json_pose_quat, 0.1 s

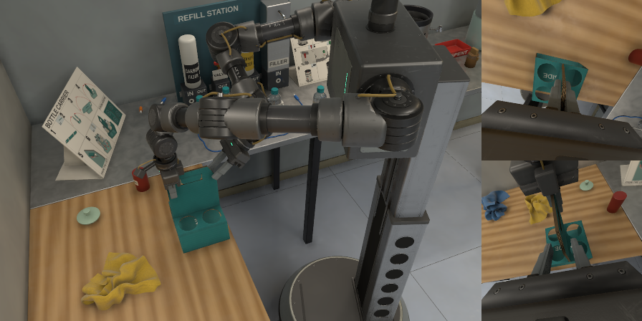R 491 0 229, 70 25 -66, 34 -94 0, 36. L 624 46 184, 0 0 -100, 34 -94 0, 6. Base. Camera 359 988 1144, 4 -75 -66, -100 0 -5
{"right": {"position": [0.491, 0.000, 0.229], "rotation": [0.071, -0.899, -0.156, -0.404], "gripper": 0.036}, "left": {"position": [0.624, 0.046, 0.184], "rotation": [0.001, 0.985, 0.171, 0.001], "gripper": 0.006}, "base": [0.000, 0.000, 0.000]}

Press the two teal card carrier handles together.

{"right": {"position": [0.512, 0.020, 0.199], "rotation": [0.077, -0.885, -0.153, -0.432]}, "left": {"position": [0.620, 0.060, 0.183], "rotation": [-0.001, 0.985, 0.171, 0.001], "gripper": 0.000}}
